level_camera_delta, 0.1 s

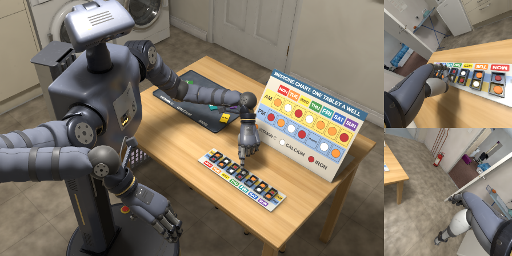R -90 846 594, 0 100 0, 95 0 -33, 96, tips 15 -12 123, 21 106 124, 4 106 125, -13 107 122, -28 104 102. L 203 1184 1147, 1 99 -10, -2 10 99, 0, tips 32 -78 95, 29 -110 122, 5 -40 64, -10 -38 59, -22 -37 54. Base. Camera 1236, 0 67 74, 100 0 0

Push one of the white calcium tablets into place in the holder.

R500500500 L471504517500500501500t500500500i500500500m500500500r500500500l500500500 B500500500
